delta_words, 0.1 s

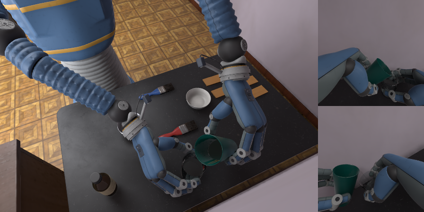R 89 648 175, 88 47 -7, -9 0 -100, 71, tips 27 24 198, 37 121 199, 8 122 200, -22 117 193. L 179 585 220, -33 84 -43, -57 18 80, 69, tips 27 -26 198, 37 -121 200, 7 -120 200, -22 -115 193. Camera 722, -3 83 55, 100 4 0

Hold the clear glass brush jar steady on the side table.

R right 0 tipaway 0 close 15t501523497i500488498m500492498r500499500 L left 1 down 4 away 11 tipnear 4 tipleft 8 close 15t501477497i500512497m500508498r500502499
